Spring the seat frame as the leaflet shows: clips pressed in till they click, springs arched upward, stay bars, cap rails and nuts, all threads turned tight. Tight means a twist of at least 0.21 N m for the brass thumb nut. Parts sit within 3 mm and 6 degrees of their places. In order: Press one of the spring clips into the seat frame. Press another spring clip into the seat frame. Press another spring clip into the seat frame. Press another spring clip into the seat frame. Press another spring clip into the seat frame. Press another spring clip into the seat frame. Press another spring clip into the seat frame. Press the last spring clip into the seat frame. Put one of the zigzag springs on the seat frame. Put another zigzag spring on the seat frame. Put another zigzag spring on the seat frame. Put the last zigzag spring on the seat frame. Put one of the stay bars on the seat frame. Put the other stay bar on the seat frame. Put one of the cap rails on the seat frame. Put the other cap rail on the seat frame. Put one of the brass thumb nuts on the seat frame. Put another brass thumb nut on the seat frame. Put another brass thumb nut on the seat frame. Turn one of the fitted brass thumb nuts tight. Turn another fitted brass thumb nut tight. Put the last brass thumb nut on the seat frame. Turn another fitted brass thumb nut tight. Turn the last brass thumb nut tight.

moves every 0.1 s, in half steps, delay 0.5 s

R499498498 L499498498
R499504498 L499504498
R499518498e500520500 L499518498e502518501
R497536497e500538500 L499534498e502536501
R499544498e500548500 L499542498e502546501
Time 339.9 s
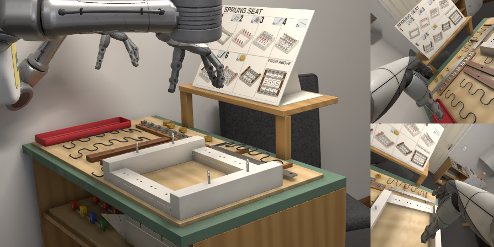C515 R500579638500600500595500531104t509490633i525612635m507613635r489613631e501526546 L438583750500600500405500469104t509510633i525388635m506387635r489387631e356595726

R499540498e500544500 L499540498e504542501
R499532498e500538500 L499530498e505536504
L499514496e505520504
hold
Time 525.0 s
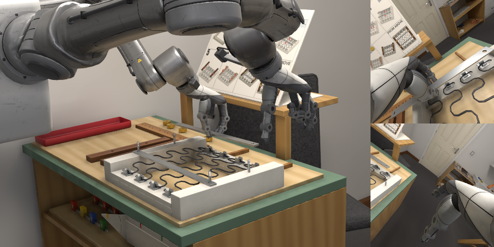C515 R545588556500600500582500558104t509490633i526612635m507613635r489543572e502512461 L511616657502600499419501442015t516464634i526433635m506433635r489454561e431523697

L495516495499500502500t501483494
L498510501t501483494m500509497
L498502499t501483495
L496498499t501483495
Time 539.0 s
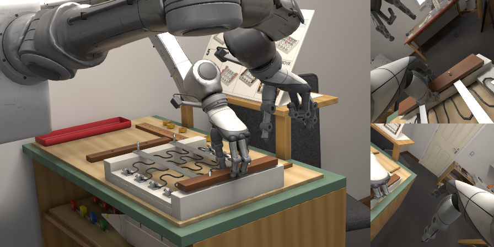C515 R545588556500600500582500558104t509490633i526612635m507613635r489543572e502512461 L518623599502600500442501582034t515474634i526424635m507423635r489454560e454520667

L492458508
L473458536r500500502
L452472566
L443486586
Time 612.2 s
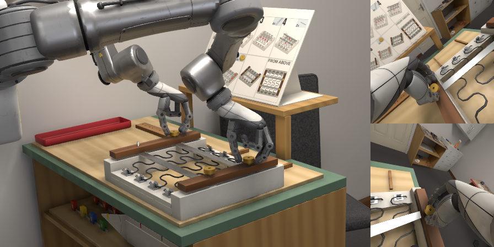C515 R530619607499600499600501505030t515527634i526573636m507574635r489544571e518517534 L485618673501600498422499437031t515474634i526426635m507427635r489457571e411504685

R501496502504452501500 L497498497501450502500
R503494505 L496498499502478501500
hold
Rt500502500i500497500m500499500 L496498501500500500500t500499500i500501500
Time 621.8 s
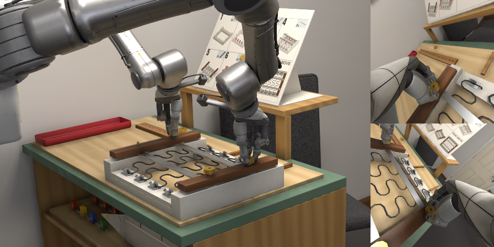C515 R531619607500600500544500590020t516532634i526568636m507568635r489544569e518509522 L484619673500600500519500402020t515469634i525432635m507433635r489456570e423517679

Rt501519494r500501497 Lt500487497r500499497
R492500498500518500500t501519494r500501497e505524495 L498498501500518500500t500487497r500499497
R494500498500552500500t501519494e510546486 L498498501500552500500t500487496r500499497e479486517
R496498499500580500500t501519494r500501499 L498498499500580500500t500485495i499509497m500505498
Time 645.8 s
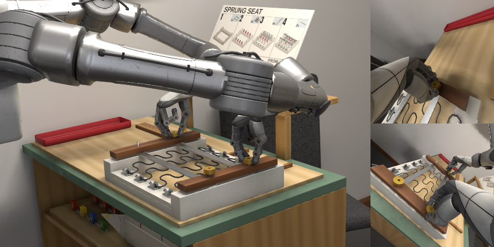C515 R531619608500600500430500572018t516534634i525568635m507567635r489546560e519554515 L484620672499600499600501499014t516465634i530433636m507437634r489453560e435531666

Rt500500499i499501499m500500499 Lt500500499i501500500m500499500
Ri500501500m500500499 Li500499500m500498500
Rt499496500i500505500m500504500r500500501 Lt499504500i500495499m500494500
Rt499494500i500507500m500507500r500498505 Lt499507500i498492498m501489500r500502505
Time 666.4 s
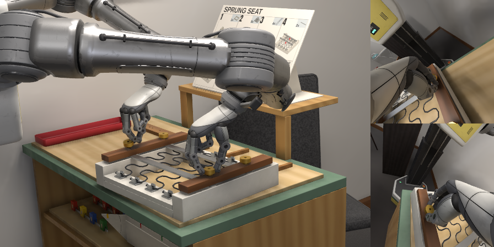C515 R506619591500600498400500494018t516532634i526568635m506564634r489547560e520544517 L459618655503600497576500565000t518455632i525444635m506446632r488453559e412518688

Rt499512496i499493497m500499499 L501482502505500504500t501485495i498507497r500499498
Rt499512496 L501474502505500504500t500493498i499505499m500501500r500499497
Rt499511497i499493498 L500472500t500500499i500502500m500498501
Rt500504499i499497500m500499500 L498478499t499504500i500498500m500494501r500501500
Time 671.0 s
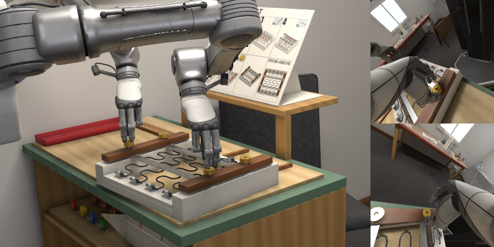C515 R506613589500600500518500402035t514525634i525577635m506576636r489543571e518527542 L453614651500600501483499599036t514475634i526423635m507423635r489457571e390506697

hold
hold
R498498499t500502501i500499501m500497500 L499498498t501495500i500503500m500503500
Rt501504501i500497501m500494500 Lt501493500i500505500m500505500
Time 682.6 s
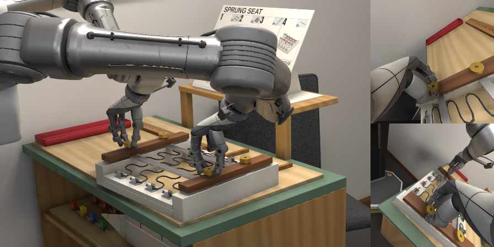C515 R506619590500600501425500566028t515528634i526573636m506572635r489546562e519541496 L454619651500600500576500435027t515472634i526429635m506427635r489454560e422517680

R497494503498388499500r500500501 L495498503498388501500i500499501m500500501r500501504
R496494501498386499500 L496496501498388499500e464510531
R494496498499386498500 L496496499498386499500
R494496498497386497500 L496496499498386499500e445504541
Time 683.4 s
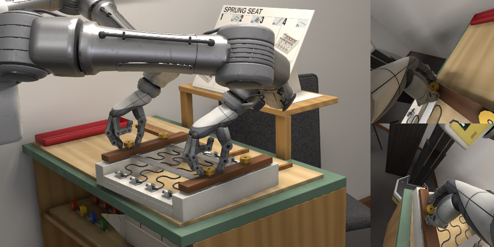C515 R506619590499600501405500470030t515527634i526574635m507574635r489543571e520542524 L454619651501600501595499530031t515473634i526426636m506426636r489457571e413519687

R497498497499394498500 L499500498498394499500
R499498498499432498500 L499498498499434498500
R501498498498474499500 L499496498499474498500
R501500498
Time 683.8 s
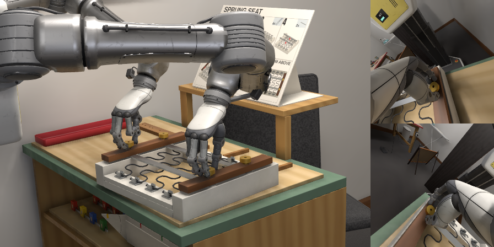C515 R506619590500600501458501409030t515527634i526574635m507574635r489543571e518536539 L453619651500600501542499591031t515473634i526426636m506426636r489457571e399517696

Rt500501500i500498500m500498500 Lt500498500i500504500m500502500
Rt501504500i500495500m500495500 Lt501495500i500507500m500506500
Ri500495500 Lt501495500i500507500
Rt501504500i500495500m500495500 Lt501495500i500507499m500506499
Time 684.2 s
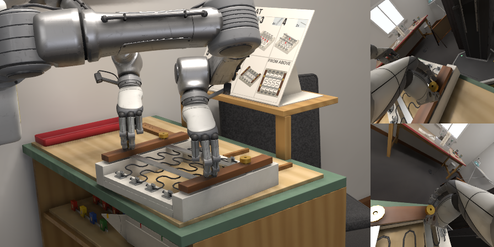C515 R506619590500600501517501401030t515527634i526574635m507574635r489543571e517532543 L453619651500600500483500599031t515473634i526426636m506426636r489457571e390512698

Rt501503500i500499500m499500500 Lt500499500i499503499m500502499
Ri499497499m500498499 L498500499t501492498i499505498m500505498r500500499
Rt501510497i499494498m500495498r500501498 Lt501484495i498508497m500508496r500500497
Rt501517495i498491497m500491497r500500497 Lt501486496m500507497
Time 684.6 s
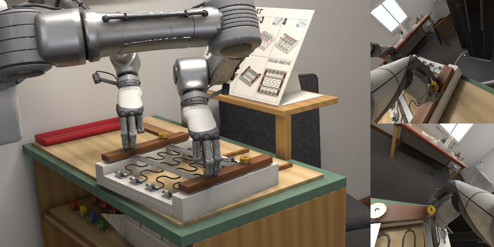C515 R506619590500600500517500401025t515529634i526571636m507571635r489543571e517532543 L454619651500600500483500598024t515470634i526431636m506430636r489457571e390512699

R499498498500506500500t501519494i499490497m499491496 L498498499500508500500t501487496m500507497r500500497
R499498498500544500500t501518494i498489497m499490496r500500497 L498498499500546500500t501488496r500500497e529524494
R499498498500588500500t501518494r500500497 L498498499502586501500t501488496r500500497
R501498498500608500500t501518495m500492498r500500497 L499498498502608501500t500487497m500509497r500500497e572542474
R499498498502612501500t501518495m500493498r500501497 L499498498502612501500t501485496i499509498r500499497e581534464
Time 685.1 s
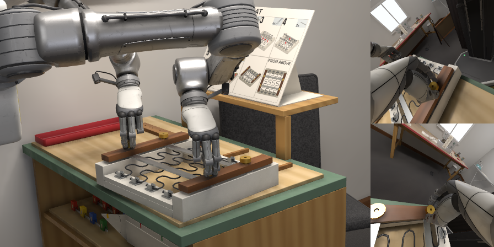C515 R506619590500600500517500401021t516532634i526568635m507569635r489544570e517532543 L453619651500600500483500598019t516468634i526434635m506431635r489457569e390512699

R499498498502614499500t501518494r500501497 L497498497502612501500t501483495i498510497m500510496r500499497e583522457
R498500499502614499500t501518494r500501497 L497498497502612501500t501481494r500499497e578514453
R498500499502612501500t501518494r500501497 L498498499502612501500t501481494i498509497r500499498e572508452
R498498499502612501500t501518494e506512412 L498498499502614501500t501480494r500499498
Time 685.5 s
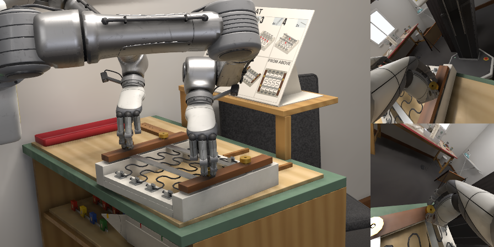C515 R506619590500600499475500403018t516533634i526568635m506567634r489543566e518537539 L453619651501600500524500597019t516467634i526433635m506431635r489457566e398518696

R498498499502614501500t500518494r500501498 L498498499502614501500t501481494r500499499
R498498499502614501500t500518494r500502499 L498498499502614501500t501481494r499498499e541492464
R498498499502612499500t500518494 L496498499502612499500t501481494
R498498499502604499500t500514496i499492498m500494498r500501500 L497498497502604499500t501485496i499506498m500507498e521484479
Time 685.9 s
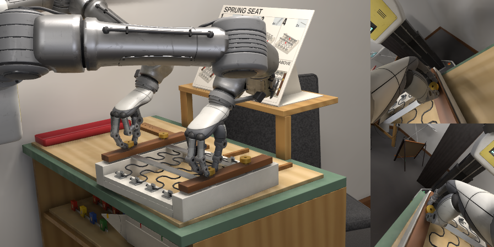C515 R506619590501600499413501452018t516533634i526568636m506567635r489544563e520543525 L453619651501600499587499549019t515468634i525435635m506432635r489455562e413520688

R498498501504568499500t500504499i500497499m500498499r500499500 L496498499502568501500t500495499i500502499m500502499r501501500
Rt500499500i500501500m500501500 L496498499t500501500i499500500m500499500
R498498501502504501500 Li499500500
Rt500499500i499501500m500501500 L496498499501500498500t500501500i500499500m500499500
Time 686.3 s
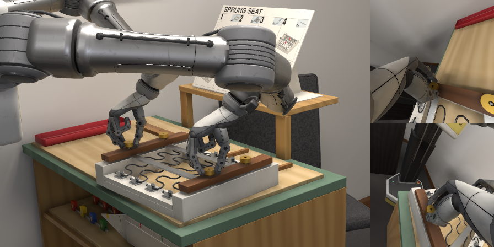C515 R506619590500600499405501531018t516533634i526568636m506567635r489546560e520542504 L454619651500600499595500469019t516468634i526434635m506432635r489454560e420519681

Ri499501500m500501500
Rt500498500i499503500m500503500 Lt500503500i500497500m500497500
Rt499496500i500504500m500504500 Lt499504500i500496500m500496500
Rt500497500m500503500
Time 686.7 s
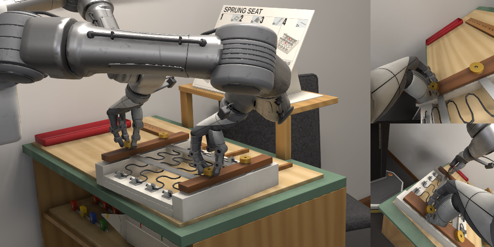C515 R506619590500600500425500566021t515531634i527569636m506568635r489546560e519540497 L454619651500600500576500434021t515470634i526433636m506431635r489454560e422517680

Rt500499500m500502500r500499504 Lt500501500r500500501
Rr500499506 Lt500499500i500497500r500502505
Ri500499499r500499506 Lr500503507
Rr500499506 Li500499500r500502507
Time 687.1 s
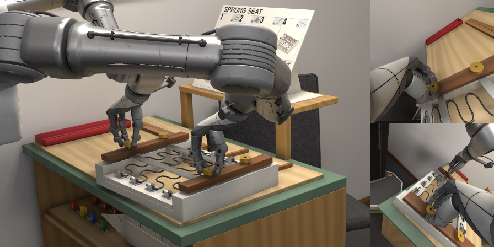C515 R506619590500600500425500566025t515530634i525572636m506570635r489546560e519541496 L454619651500600500575500434026t515471634i526431636m506429635r490454560e422517680

Rm501501500r500499505 Lr500500506
Rt500499500
R498498501501492498500 L496500501500492500500
R496498501501454498500r500500501 L496498501500454500500r500500501
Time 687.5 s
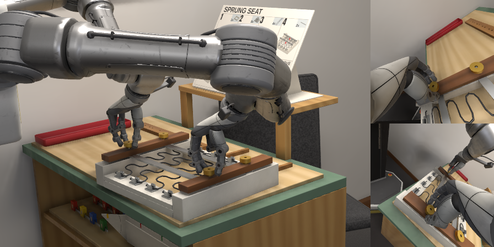C515 R506619590500600500425500566030t515528634i526575636m506573635r489545565e519541496 L454619651500600500575500434030t515473634i526427636m506426636r490455563e422517680

R496498501498414499500 L498498501498414499500
R498496501498392499500 L499498502498392499500e485516517
R497494503498386499500 L497498503498386499500
R496496501498386499500 L496496501500386500500e464510531
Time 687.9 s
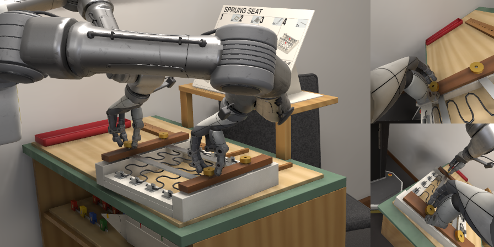C515 R506619590500600500424500565030t515528634i526573635m507574635r489544570e519541497 L454619651500600500576500435030t515473634i526427636m506426636r490456570e422517680

R494496498498386499500 L494496498498386499500
R496496499496386499500 L494496498498388499500e445504541
R496496499497386497500 L496498501498388499500
R498496499497386497500 L498500501498386499500e428492542
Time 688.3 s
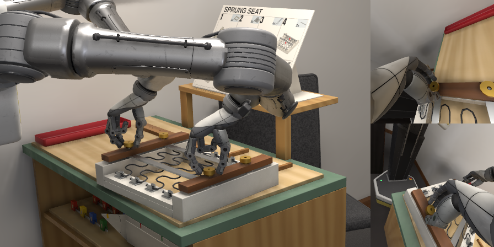C515 R506619590500600501401500510030t515527634i526573635m507574635r489544571e521543514 L454619651500600500600500490030t515473634i526427636m506426636r490456571e418520684

R498498499499388498500 L496500499498386499500
R498500499498388499500 L498500499499386498500e427474531
R499500498498394499500e493462540 L497500497499394498500
R499498498499432498500 L499496498499432498500
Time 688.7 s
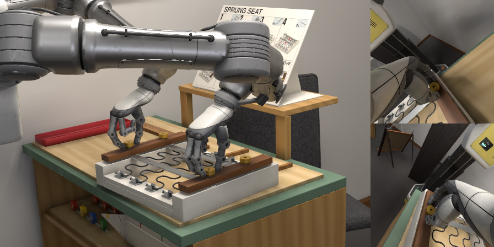C515 R506619590500600501425500434030t515527634i526573635m507574635r489544571e519540533 L453619651500600501575499566030t515473634i526427636m506426636r490456571e406520692

R499498498499472498500 L499496498498474499500
L499500498498496499500
Rt500501500m500499500 L501500498t500498500i500503500m500502500
Rt501504500i500496500m500495500 Lt501495500i500506500m500505500
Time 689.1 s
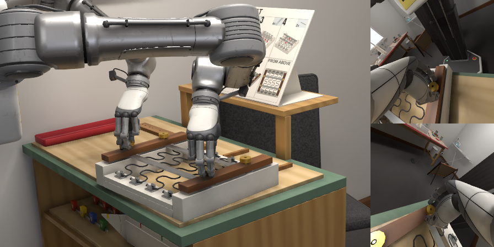C515 R506619590499600501496501400030t515527634i526573635m507574635r489544571e518533542 L453619651500600501503499600030t515473634i526427636m506426636r490456571e392513698

Lt501495500i500506500m500505500
Rt501504500m500495500 Lt501495500i500506500m500506500
Rt501503500i500496500m499500500 Lt500501500m500501500
Rt500499500 Lt501493498i499504498m500504498
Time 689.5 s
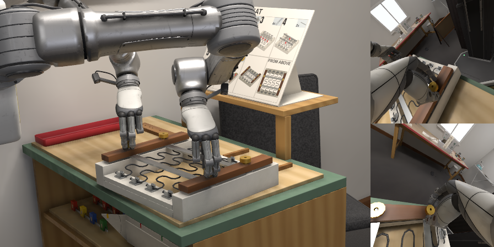C515 R506619590500600500518500402030t515527634i526573635m507574635r489544571e517532543 L453619651500600500483500598030t515473634i526427636m506426636r490456571e390512699

Ri500496500 Lt501485495i498507497m500507496r500500497
Rt500504499i499500500m500497499 Lt502482494i498508497m500509496
Rt501510498i499497499m500495498r500500497 Lt501486496i499506498m500507497r500500497
Rt501510498 Lt501487497r500500497
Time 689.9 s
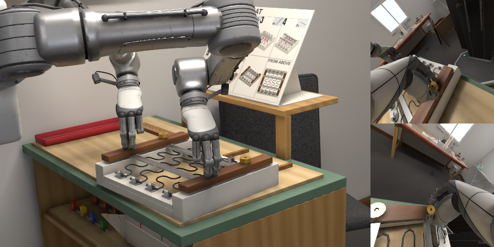C515 R506619590500600500518500402023t515531634i526569635m507570636r489544571e517531543 L453619651500600500483500599021t515469635i526433636m506431636r490456571e390512699

R499498498500508500500t501509498i499496499m500495499r500500497 L499496498500506500500t501487497i499507498r500500497
R499498498500546500500t501510497i499495498m500494498r500500497 L499498498502544501500t501487496r500500497e526528495
R499498498500588500500t501513497i499494498m500493498r500500497 L499498498502586501500t501487496r500500497e552540485
R499498498502608501500t501513496i499493498r500500497 L499498498500608500500t501486496r500499497e572542474
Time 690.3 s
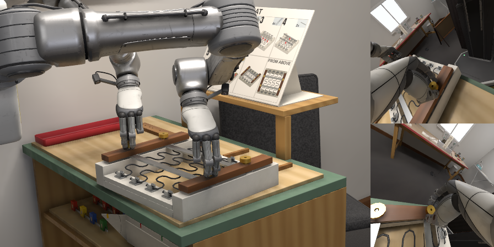C515 R506619590500600500517500402021t515531634i526568635m506570635r489544571e517531543 L453619651500600500483500599019t516467634i526433635m506431635r490456568e390512699

R499498498502612501500t501515496i499493498m500492497r500501497 L499498498500614500500t501484495i498507498m500508497r500499497
R497498497502612501500t501517495i498491498r500501497 L499498498502614501500t501482495i498508498m500509497e583524457
R496498499502612501500t501518494i498491497m500491496r500501497 L497498497502612501500t501481494i498509497r499499498e580512452
R498498499502612501500t501518494r500501497 L497498497502612501500t501481494
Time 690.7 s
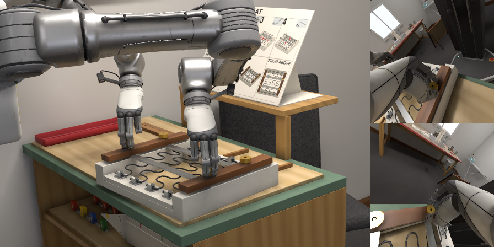C515 R506619590500600499485500401020t516532634i526568635m507569635r489544566e518535541 L453619651501600500514500599019t516467634i526434635m506431635r490456564e395516698

R498498499502612501500t501518495 L497498497502614501500t501481494r499498499e563500453
R498498499502612501500t501518495r500501499 L497498497502614501500t501480494
R498498499502612499500t501517495r500501499 L497498497502612501500t501480494e541492464
R498498501502612499500t501517494 L496498499502614499500t501481494
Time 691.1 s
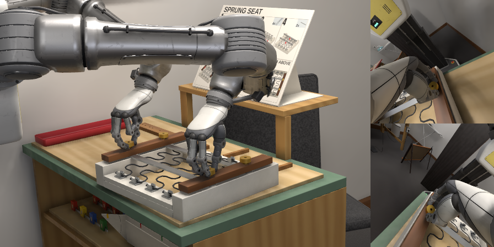C515 R506619590501600500418500443019t516533634i526568635m507568635r489545563e520541529 L453619651501600499582500558018t516468634i526434635m506432635r489455561e409521690

R498498501502606501500t500513496i499493498m500493498 L496498499502606499500t501485495i499506498m500506497e521486479
R498496501504568501500t500505499i500498499m500498499 L496498499502568501500t500495499i500502499m500502499
Rt500500501i500501500m500501500r500499501 Lt500501500i499500500m500500499
Rt500499500 L494498500501504498500i499500500m500499500
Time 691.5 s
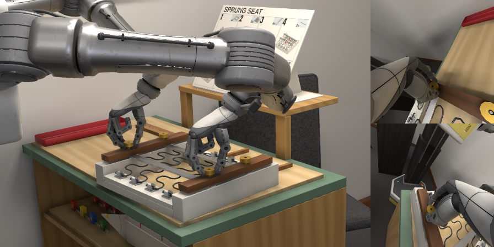C515 R506619590501600499402501521019t516533634i526568635m507569635r489546561e520544509 L454619651500600499598500480018t516468634i526434635m506432635r489453560e419520683

R498498501500500500500i499501500m500501500 Lt500501500i500499500
Rt500500499 L496498499i500499500m500499500
Rt500498500i500503500m500503500 L498498499500500500500t500502500i500497500m500497500
Ri500503500m500503500 Lt499503500i500496500m500496500
